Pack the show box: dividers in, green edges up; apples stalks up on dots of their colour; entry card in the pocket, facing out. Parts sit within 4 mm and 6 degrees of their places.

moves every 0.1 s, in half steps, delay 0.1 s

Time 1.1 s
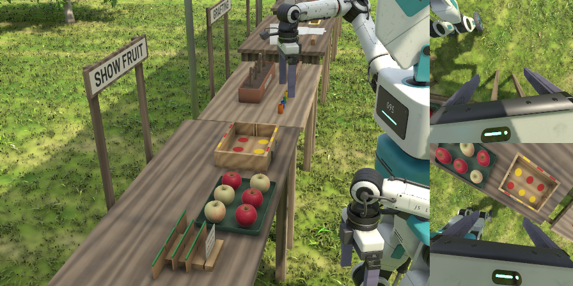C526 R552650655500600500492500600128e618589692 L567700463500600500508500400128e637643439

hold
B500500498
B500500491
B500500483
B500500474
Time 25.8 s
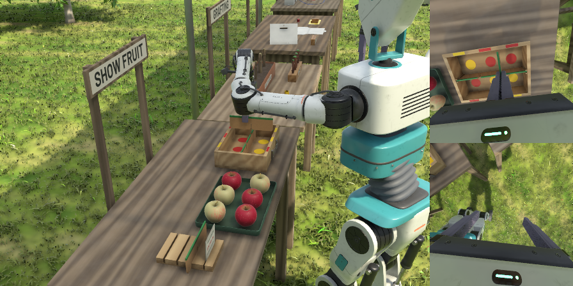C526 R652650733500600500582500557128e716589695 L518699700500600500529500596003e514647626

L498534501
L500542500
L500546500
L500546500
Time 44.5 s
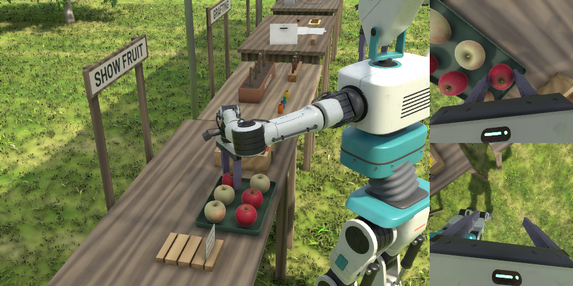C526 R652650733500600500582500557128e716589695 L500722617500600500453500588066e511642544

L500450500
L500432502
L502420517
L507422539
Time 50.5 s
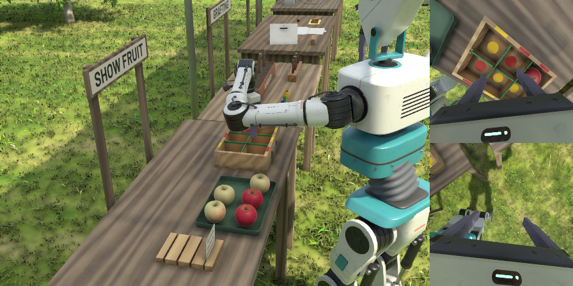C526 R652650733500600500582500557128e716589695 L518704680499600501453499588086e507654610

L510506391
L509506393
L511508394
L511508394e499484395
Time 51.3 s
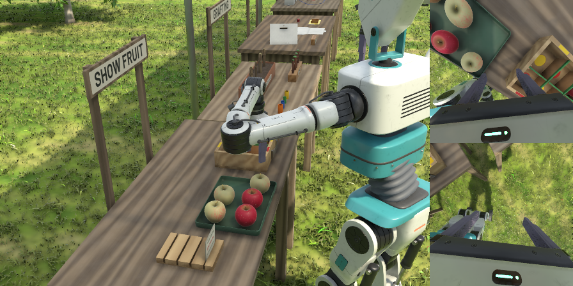C526 R652650733500600500582500557128e716589695 L523706634500600501453499588086e504650564

L511504406
L509502422
L505502444
L503502464
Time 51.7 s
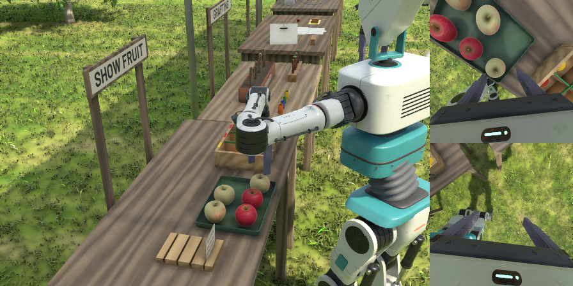C526 R652650733500600500582500557128e716589695 L525707615500600501453499588086e513639542

L500502484
hold
L500500500
hold
L500500500
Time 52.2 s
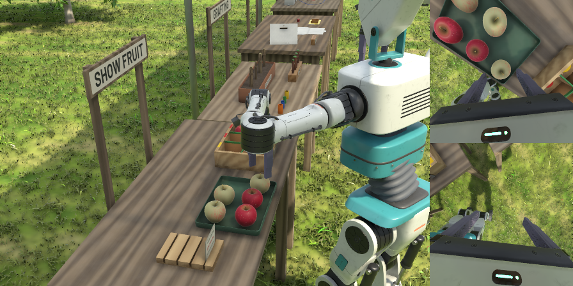C526 R652650733500600500582500557128e716589695 L525707611500600500453500588086e516636537

L500508498
L499518498
L499530498
L500540500
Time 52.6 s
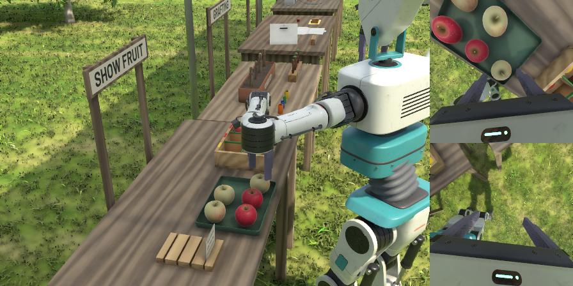C526 R652650733500600500582500557128e716589695 L525710611500600500453500588086e517636536

L500546500
L500548500
L500538500
L500524500
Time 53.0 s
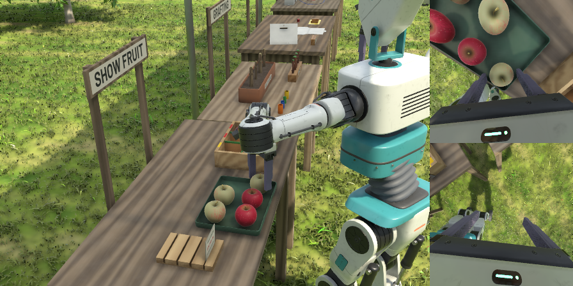C526 R652650733500600500582500557128e716589695 L525720611500600500453500588086e516637538

L500512500
hold
hold
L500500500500500500477
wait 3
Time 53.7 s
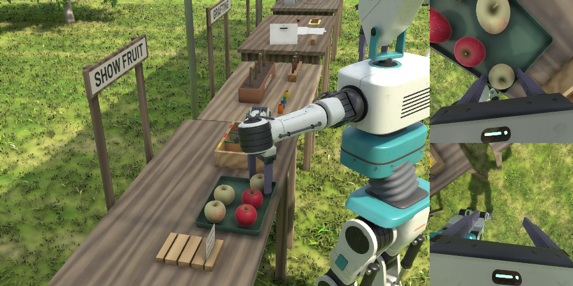C526 R652650733500600500582500557128e716589695 L525722611500600500453500588086e515638538

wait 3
L500498500500500500493
L500498500500500500504
hold
L500500500
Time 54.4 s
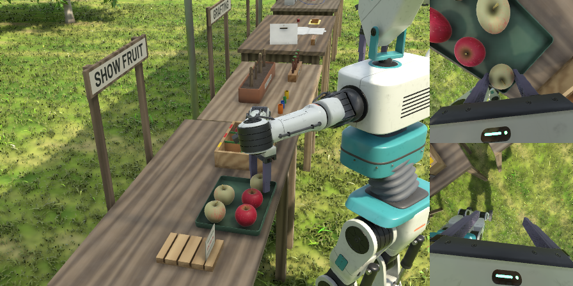C526 R652650733500600500582500557128e716589695 L525722611500600500453500588067e515638538

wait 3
L500484500
L500466500
L500442502
L501422506
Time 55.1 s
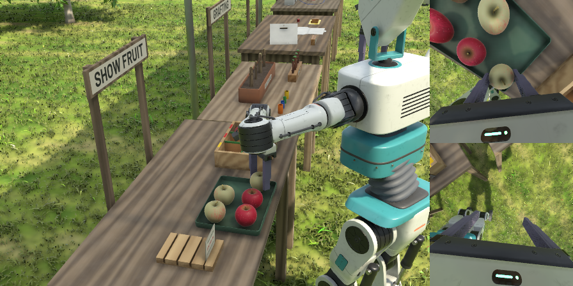C526 R652650733500600500582500557128e716589695 L525719611500600500453500588067e516637537

L504418528
L507428555
L510458585
L513486606e443560632
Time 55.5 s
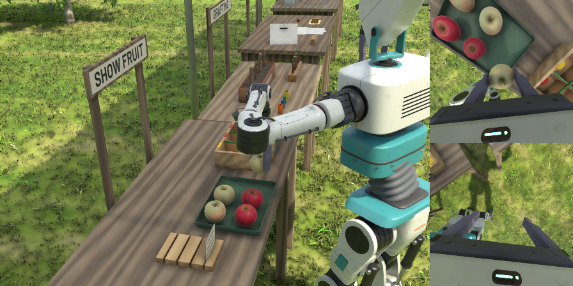C526 R652650733500600500582500557128e716589695 L525702617500600500453500588067e512640543

L515500615e457546642
L516504613
L516504613
L516504613e498506619
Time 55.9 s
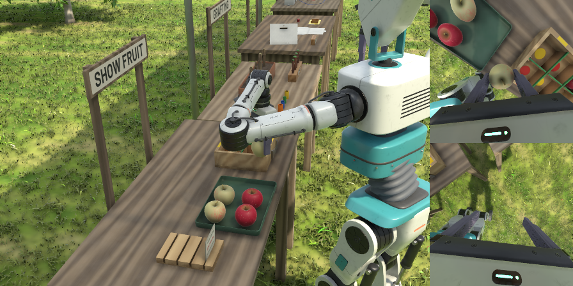C526 R652650733500600500582500557128e716589695 L528701641500600499453501588067e502651573

L516504613e506492613
L516502613e512484604
L516504613e519484599
L514504612e528490597
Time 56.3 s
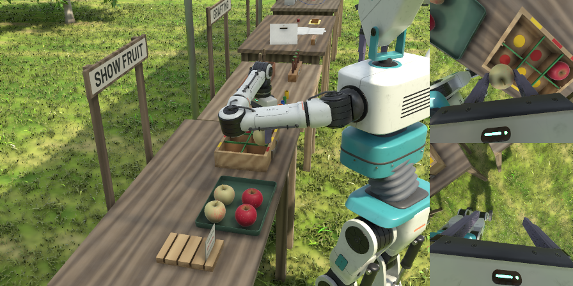C526 R652650733500600500582500557128e716589695 L532701666500600499453501588067e503651599

L514504612e538494600
L516502613
L514504604
L511504589
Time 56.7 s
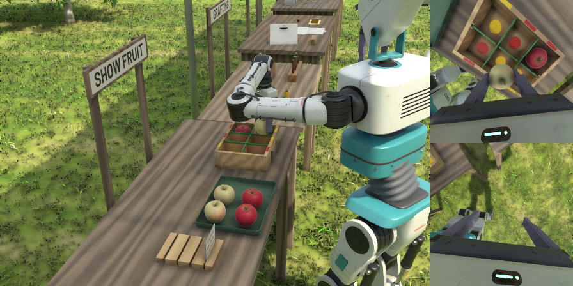C526 R652650733500600500582500557128e716589695 L535702690500600499452501588067e511649621

L507502565
L504500542
L501500521
hold
